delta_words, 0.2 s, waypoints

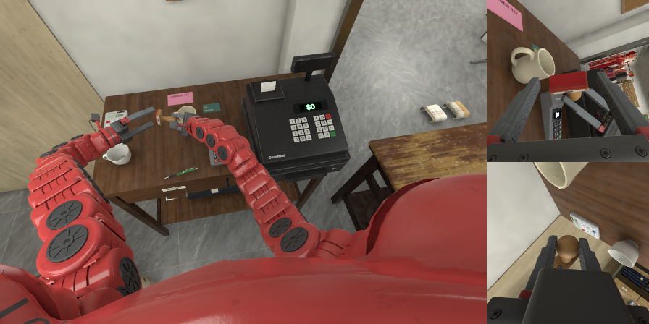R -268 664 561, -70 45 56, -22 60 -77, 29. L -345 638 551, 64 24 73, 38 -93 -3, 80. Camera 832, 0 87 49, 100 0 0

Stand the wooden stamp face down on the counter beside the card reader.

R right 5 down 9 near 6 tipaway 7 ccw 5 tipright 9 close 29 L right 2 down 10 near 21 tipaway 5 cw 5 tipleft 7
